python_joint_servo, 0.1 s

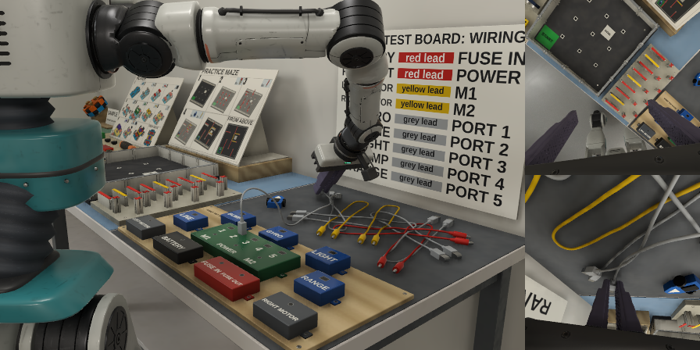R joints 34 94 -70 86 -25 26 -79, 460 -542 31, 65 27 -71, -38 92 0, 11. L joints 121 1 -95 69 -59 97 -111, 439 -43 330, 0 0 -100, 0 -100 0, 128. Torso joints 339. Base. Camera -709 -447 364, 97 4 -25, 4 -100 0
right.servo_j([0.599, 1.641, -1.228, 1.503, -0.438, 0.455, -1.381])
right.gripper.move(0.011)
left.servo_j([2.120, 0.021, -1.660, 1.213, -1.029, 1.692, -1.939])
left.gripper.move(0.128)
torso.move(0.339)
base.move(0.000, 0.000, 0.000)

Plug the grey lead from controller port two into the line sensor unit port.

right.servo_j([0.585, 1.703, -1.146, 1.561, -0.581, 0.488, -1.210])
right.gripper.move(0.000)
